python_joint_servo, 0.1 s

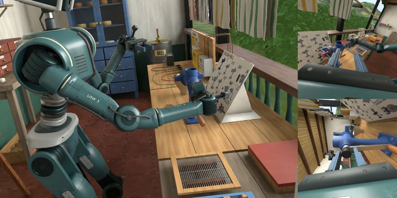R joints 47 4 -29 48 -67 73 -16, 573 53 197, -2 100 0, 27 0 -96, 39. L joints 5 30 45 121 -74 90 -36, 380 328 354, 59 -79 -15, -80 -60 0, 43. Torso joints 439. Base. Camera 390 -1061 560, -2 94 -33, 99 -1 -11
right.servo_j([0.824, 0.068, -0.505, 0.831, -1.169, 1.274, -0.271])
right.gripper.move(0.039)
left.servo_j([0.082, 0.532, 0.785, 2.108, -1.293, 1.572, -0.636])
left.gripper.move(0.043)
torso.move(0.439)
base.move(0.000, 0.000, 0.000)

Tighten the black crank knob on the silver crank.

right.servo_j([0.815, 0.062, -0.480, 0.845, -1.205, 1.277, -0.760])
